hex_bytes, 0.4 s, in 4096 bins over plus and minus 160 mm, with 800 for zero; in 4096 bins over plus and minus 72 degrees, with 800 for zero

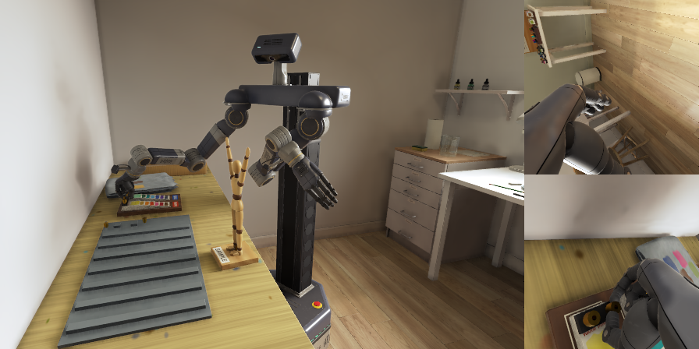R -581 483 1281, 0 100 0, -85 0 53, 3, tips 14 34 106, 18 59 109, 7 45 63, -10 43 56, -22 42 51. L 205 348 994, 69 65 31, -14 -29 95, 96, tips 15 12 123, 21 -106 124, 4 -106 125, -13 -107 122, -28 -104 102. Base. Camera 533, 0 27 96, 100 -1 0

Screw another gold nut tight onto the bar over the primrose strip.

800800800800800800E717AF71C8697E08CA85A800800800800800800800800800800800800800800800000800800800800800800800800800800800800800800800800800800
